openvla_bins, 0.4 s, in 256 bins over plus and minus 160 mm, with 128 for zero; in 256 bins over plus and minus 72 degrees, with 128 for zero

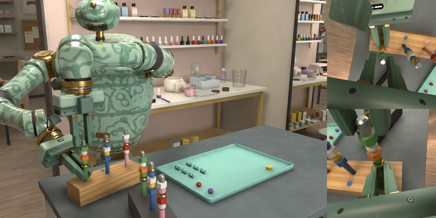R -202 164 801, 74 59 -33, -53 20 -83, 10. L -201 77 776, 1 97 24, 78 -16 60, 21. Base. Camera 410, -1 -97 -23

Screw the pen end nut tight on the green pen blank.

128 128 128 128 128 128 20 128 128 128 128 128 128 0 128 128 128
